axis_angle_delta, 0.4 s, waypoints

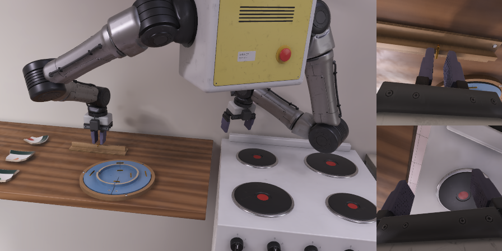R 293 -194 115, 21 3 -98, 1 -100 -3, 94. L 470 299 49, -1 0 -100, -52 -85 0, 20. Base. Camera -875 561 678, 84 -39 -38, -41 -91 5

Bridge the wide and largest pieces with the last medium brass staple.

right position: 0.0 0.0 0.0
left position: 0.4 0.1 -1.2; rotation: 0.00 -0.06 1.00 1.3
base: 0.0 0.0 0.0
